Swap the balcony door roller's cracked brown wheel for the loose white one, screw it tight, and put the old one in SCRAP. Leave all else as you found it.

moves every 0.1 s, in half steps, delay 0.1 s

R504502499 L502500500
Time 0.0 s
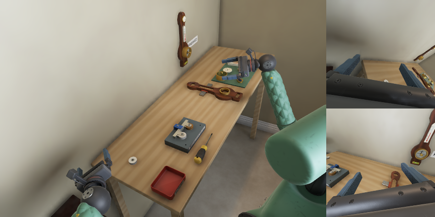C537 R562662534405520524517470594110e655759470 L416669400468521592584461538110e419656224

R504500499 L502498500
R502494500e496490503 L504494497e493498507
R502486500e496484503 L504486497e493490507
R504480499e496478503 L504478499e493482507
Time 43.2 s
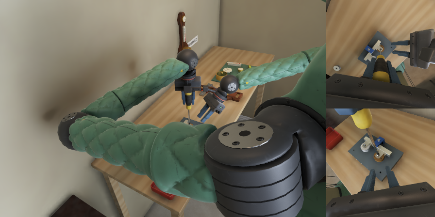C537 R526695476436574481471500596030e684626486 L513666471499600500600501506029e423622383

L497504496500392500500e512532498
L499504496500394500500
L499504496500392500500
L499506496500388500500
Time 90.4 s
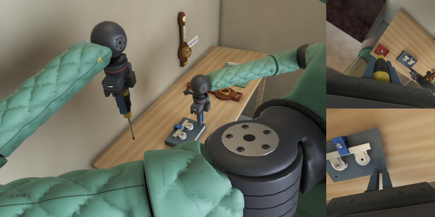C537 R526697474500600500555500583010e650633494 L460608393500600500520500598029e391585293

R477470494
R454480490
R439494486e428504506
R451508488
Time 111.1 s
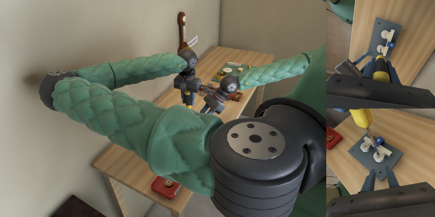C537 R526696476436574481471500596030e684628485 L512666471500600500412500547029e420586389

L499494496502412500500
L501498496502396500500
L501500496500394500500
L502502498500396500500e505512505
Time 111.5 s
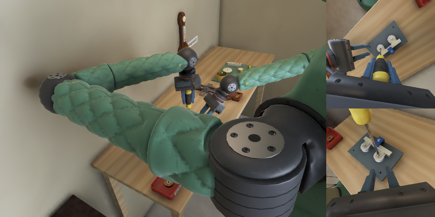C537 R526695476436574481471500596030e684628485 L512665471500600500401500483029e419588389

L500502498500396500500
L500500498502396500500
L500500498502394500500
L500500498502396500500
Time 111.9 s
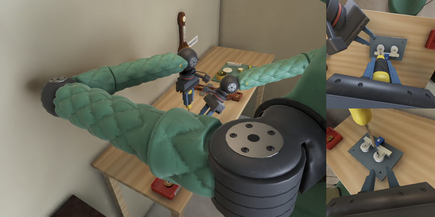C537 R526696476436574481471500596030e684628485 L512665471500600500443500418029e419590388

L500502498500396500500
L500502498500394500500
L500500498502394500500e504516501
L500500498502392500500
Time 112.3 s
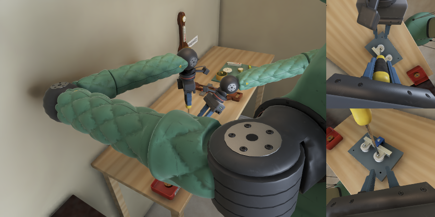C537 R526696476436574481471500596030e684628485 L512665472500600500518500402029e419595388

L500500498500394500500
L499502496500394500500
L500500498502392500500e504518501
L499502496502394500500
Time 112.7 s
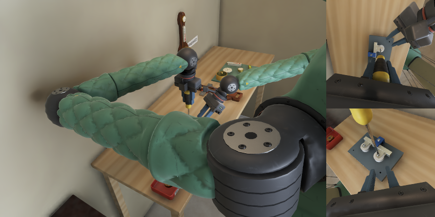C537 R526696476436574481471500596030e684628485 L512665472500600500584500445029e420599387

L497500496500396500500
L497500496500396500500
L500502498500394500500
L499502496502394500500
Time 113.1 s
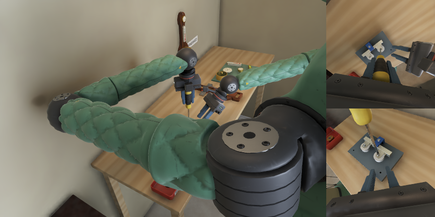C537 R526695476436574481471500596030e684628485 L512665472500600500598500521029e420603386

L499500496502394500500e504522497
L499500496500394500500
L500500498500402500500
L499506496500440500500
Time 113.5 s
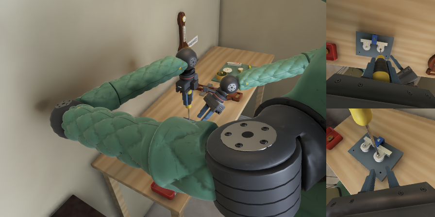C537 R526696476436574481471500596030e684628485 L512665472500600500554500584029e420608385

L499510496500484500500
L500506498500542500500
L500506498500586502500
L500504498500604502500e500472510
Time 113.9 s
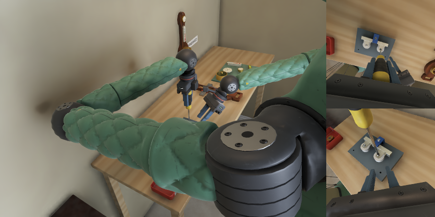C537 R526695476436574481471500596030e684628485 L512666472500600500558500582029e421610385

L500504498500608500500
L500504498500608500500
L499504496500608500500
L499504496500610502500
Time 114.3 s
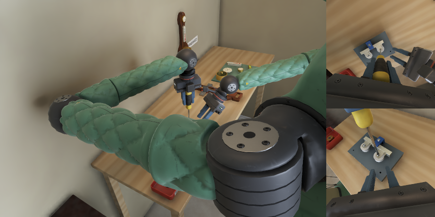C537 R526696476436574481471500596030e684628485 L512666472500600500599500515029e420605386

L499504496500606502500e502476510
L499504496500608500500
L499504496500606500500
L499504496500608502500
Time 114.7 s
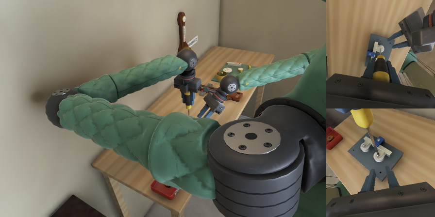C537 R526696476436574481471500596030e684628485 L512666472500600500579500438029e420600387

L501504496500608502500
L499504496500608502500e504478510
L499504496500606500500
L497504496500608500500
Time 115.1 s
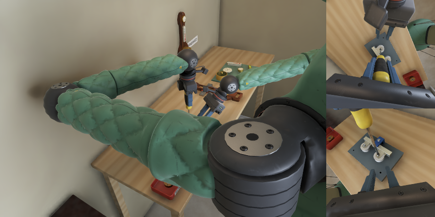C537 R526696476436574481471500596030e684628485 L513666471500600500510500400029e420595388

L499504496500608500500
L499504496500608502500
L497504496500610502500
L497504496500610500500e501482504
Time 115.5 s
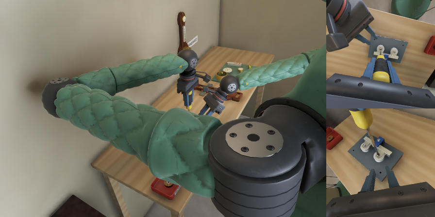C537 R526696476436574481471500596030e684628485 L513666471500600500435499424029e420591389

L497504496500608500500
L497504496500608500500
L497504496500608500500
L497504496500608500500
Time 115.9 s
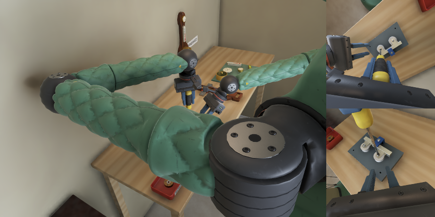C537 R526696476436574481471500596030e684628485 L512666471500600499400500496029e420588389

L497504496500598502500
L499498496500556502500
L499494496502502500500e503492504
L499492496502450500500
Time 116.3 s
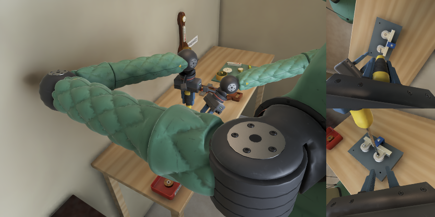C537 R526696476436574481471500596030e684628485 L512666471500600500412500547029e420586390

L499494496500412500500
L500498498500398500500
L500500498500396500500
L502502498502396500500
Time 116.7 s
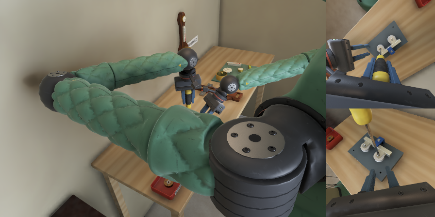C537 R526695476436574481471500596030e684628485 L512665471499600500401499484029e420586389

L502502498502394500500e502514502
L500500498502394500500
L500500498500394500500
L499502496500396500500
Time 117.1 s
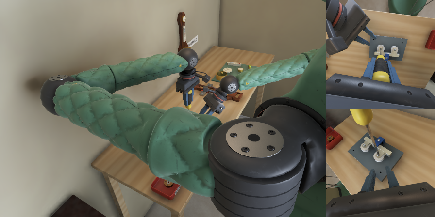C537 R526696476436574481471500596030e684628485 L512665471500600500442500418029e419589389

L500502498502394500500
L500500498502396500500e502518500
L500500498502394500500
L500500498500396500500
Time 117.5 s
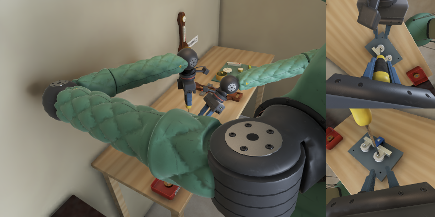C537 R526696476436574481471500596030e684628485 L512665472499600500528500404029e419594388

L500502498500394500500e502518500
L500502498502394500500
L499500496502396500500
L499500496500394500500
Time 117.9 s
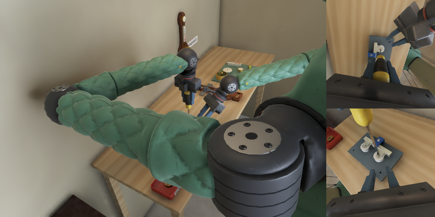C537 R526696476436574481471500596030e684628485 L512665472500600500584500445029e420597387

L498500498500396500500
L498502498500396500500e504518501
L499500496502396500500
L499500496502394500500
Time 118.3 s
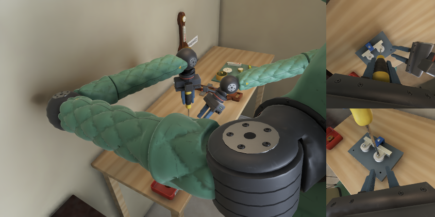C537 R526696476436574481471500596030e684628485 L512665472500600500598500521029e420601386

L499502496500396500500
L499500496500394500500
L499502496500404500500e506520501
L499506496500440500500
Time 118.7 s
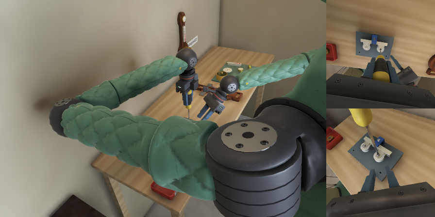C537 R526696476436574481471500596030e684628485 L512666472500600500553500585029e420607385

L499508496500480500500
L499508496
hold
hold
L500504498500544502500
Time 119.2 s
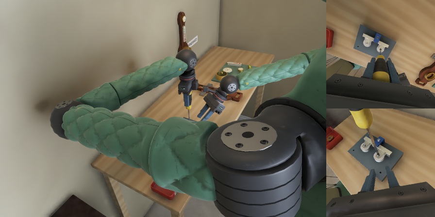C537 R526695476436574481471500596030e684628485 L512666471500600500537500593029e420609385

L500504498500590502500
L500504498500608500500
L500504498500610500500
L501504496500610502500e499474508
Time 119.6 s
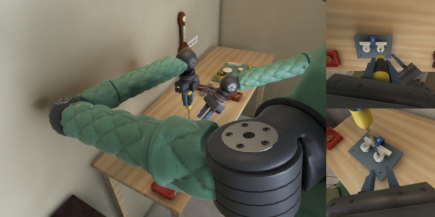C537 R526696476436574481471500596030e684628485 L512666472500600500579500562029e420606386

L501504496500608502500
L500504498500610500500
L500504498500608500500
L499504496500608500500
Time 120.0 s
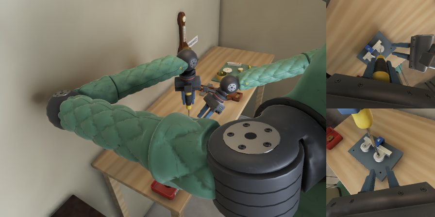C537 R526696476436574481471500596030e684628485 L512666472500600500599500485029e420600387

L499504496500606500500e501476508
L499504496500608500500
L501504496500606502500
L499504496500608502500
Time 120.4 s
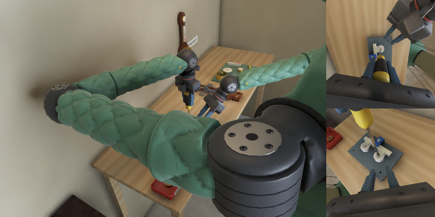C537 R526696476436574481471500596030e684628485 L512666472500600500557500418029e419596388

L499504496500608500500
L497504496500608500500
L499504496500608500500
L497504496500606500500e503480508
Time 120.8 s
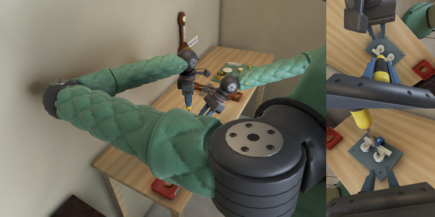C537 R526696476436574481471500596030e684628485 L513666471500600500479500402029e420592389

L499504496500610500500
L499504496502608500500
L499504496502610500500
L497504496500610500500
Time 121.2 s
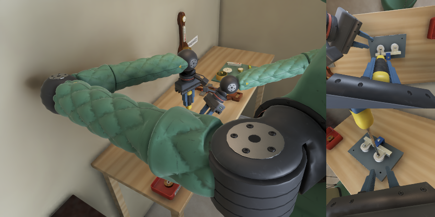C537 R526696476436574481471500596030e684628485 L513666471500600500415500447029e420588389

L497504496500608500500
L497504496500608500500e503484506
L497504496500600500500
L500498498500554502500
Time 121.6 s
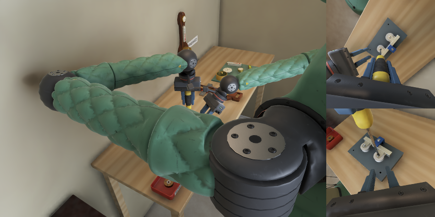C537 R526696476436574481471500596030e684628485 L512667471500600500403500526029e420585389

L499494496500500502500
L499492496502450500500
L499496496502414500500
L500500498500396500500
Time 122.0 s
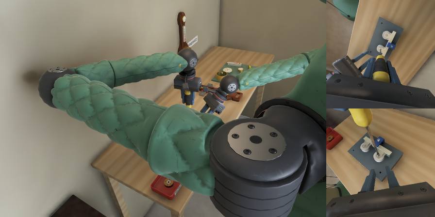C537 R526696476436574481471500596030e684628485 L512666471500600500405500533029e420584389

L502500498500392500500
L502500498502394500500
L502500498502394500500e502512502
L500500498502394498500
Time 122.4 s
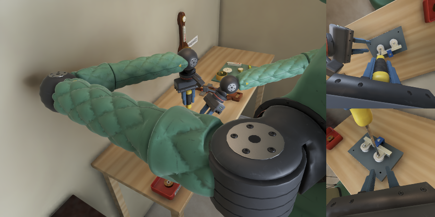C537 R526696476436574481471500596030e684628485 L512665471499600500410499456029e420587389

L500500498502396500500
L499502496500394500500
L500500498500396500500e505516503
L500500498502394500500
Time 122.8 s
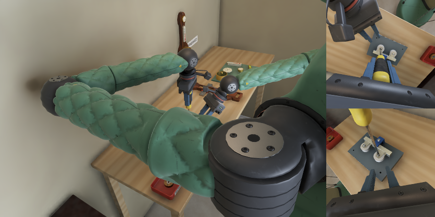C537 R526696476436574481471500596030e684628485 L513665471500600500469500405029e419590389

L500500498502396500500
L500502498500396500500e505518503
L500502498500394500500
L500500498502394500500
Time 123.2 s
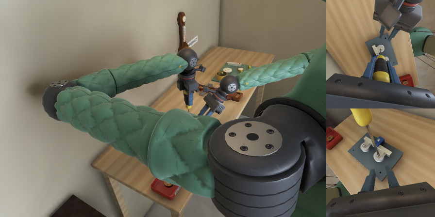C537 R526696476436574481471500596030e684628485 L512666472500600500547500412029e420594388

L497500496502396500500
L497502496500394500500e504518501
L499500496500394500500
L500500498502396500500
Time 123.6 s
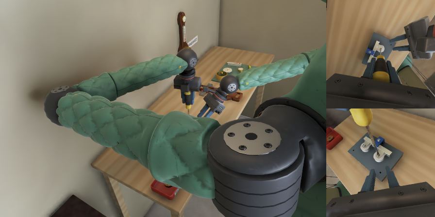C537 R526695476436574481471500596030e684628485 L512666472500600500596500473029e419598387

L499502496502394500500
L499502496500394500500
L499500496500396500500e507518503
L499502496500396500500
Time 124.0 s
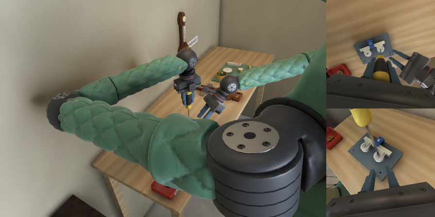C537 R526696476436574481471500596030e684628485 L512666472500600500587500549029e420603386

L499500496500402500500
L499506496500438500500
L500510498500486500500
L500506498500542500500
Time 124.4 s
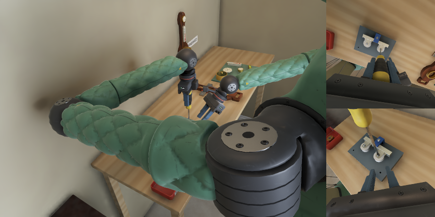C537 R526696476436574481471500596030e684628485 L512666471500600500539500592029e420607385

L500504498500586500500
L500504498500602500500e502476510
L500504498500606500500
L501504496500608502500
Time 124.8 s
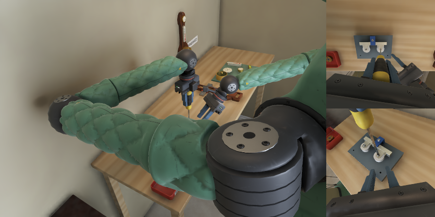C537 R526696476436574481471500596030e684628485 L512667472500600500579500561029e420604386

L501504496500610502500
L499504496500608500500
L499504496500608500500e501478508
L499504496500608500500
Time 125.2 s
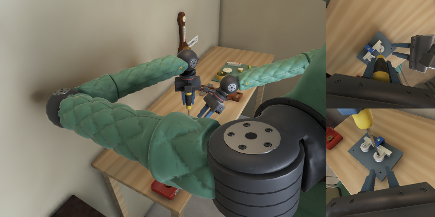C537 R526696476436574481471500596030e684628485 L512667472500600500599500485029e420599387

L499504496500606500500
L499504496500608500500
L499504496500610502500
L499504496500608502500e503482508
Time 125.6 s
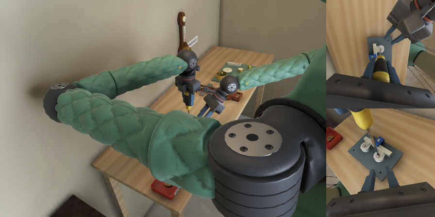C537 R526696476436574481471500596030e684628485 L512667472500600500557500418029e419595388

L499504496500606500500
L499506496500606500500
L499506496500608502500
L497506496500608500500
